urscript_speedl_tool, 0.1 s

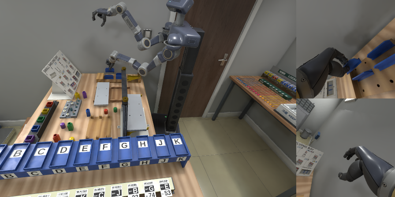R -378 258 1289, -46 85 26, -85 -51 17, 56, tips 15 11 124, 23 82 125, 6 82 125, -10 40 66, -22 40 59. L -327 698 1356, -35 94 0, 19 7 -98, 0, tips 16 -40 123, 23 -53 125, 8 -53 125, -10 -40 58, -20 -36 58. Base. Camera 1610, 6 61 79, 100 -10 0

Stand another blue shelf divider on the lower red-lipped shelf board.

speedl(in_tool([0.000, 0.000, 0.000, 0.00, 0.00, 0.00]), a=5) # right
rq_move(107) # right
set_thumb([0.000, 0.000, 0.000]) # right
set_index([0.000, 0.000, 0.000]) # right
set_middle([0.000, 0.000, 0.000]) # right
set_ring([0.000, 0.000, 0.000]) # right
set_little([0.000, 0.000, 0.000]) # right
speedl(in_tool([0.034, 0.131, -0.137, 0.40, -0.22, -0.45]), a=5) # left
rq_move(255) # left
set_thumb([0.000, 0.000, 0.000]) # left
set_index([0.000, 0.000, 0.000]) # left
set_middle([0.000, 0.000, 0.000]) # left
set_ring([0.000, 0.000, 0.000]) # left
set_little([0.000, 0.000, 0.000]) # left
set_base([0.000, 0.000, 0.00])
